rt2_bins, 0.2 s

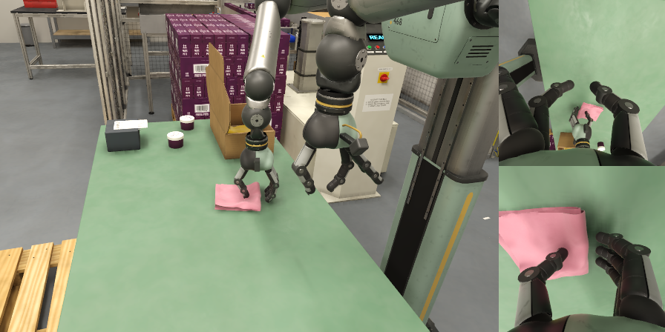R 497 -22 22, -5 3 -100, -97 25 6, 43, tips 0 -31 145, 23 30 147, 0 30 146, -23 30 147. L 474 297 240, -1 1 -100, 100 1 -1, 24, tips 0 22 145, 23 -103 129, 0 -20 147, -23 -102 129. Base. Camera 763 814 587, -24 -84 -48, -97 25 4

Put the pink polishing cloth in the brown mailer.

0 115 124 128 128 127 143 169 128 128 128 128 128 128 128 128 128 128 128 128 128 128 128 128 128 128 206 128 128 128 128 128 128 128 128 128 128 128 128 128 128 128
